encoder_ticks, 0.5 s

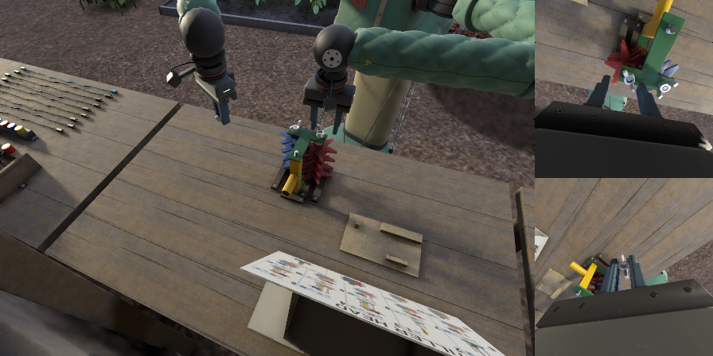R joints 107 17 -103 78 -73 85 -113, 883 44 239, 0 0 -100, -15 -99 0, 19. L joints 100 53 -94 115 96 -91 85, 702 235 197, 0 1 -100, 39 -92 0, 47. Torso joints 591. Camera 1178 543 698, -40 -47 -79, -71 70 -6
3262,2241,875,2937,1215,3016,765,19,3186,2653,979,3358,3142,1011,3013,47,591

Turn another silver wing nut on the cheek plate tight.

3261,2240,875,2934,1215,3016,763,0,3192,2702,973,3384,3148,1010,3110,47,591
